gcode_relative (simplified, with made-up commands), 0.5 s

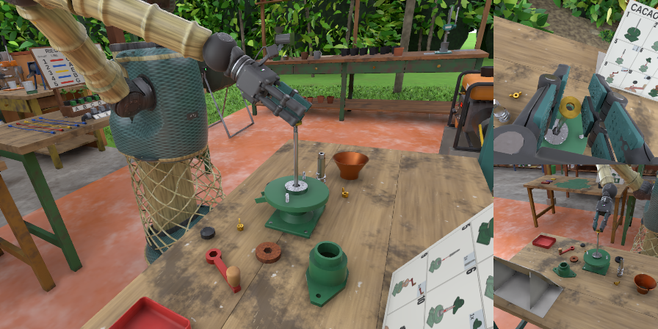R 863 -194 291, 80 18 -57, 22 -98 0, 26. Base. Camera 1207 -730 453, -63 66 -41, 74 66 -8

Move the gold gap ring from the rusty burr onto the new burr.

G91 G1 X-0.5 Y-0.3 Z-10.1 A0.0 B0.0 C0.0 S20.1
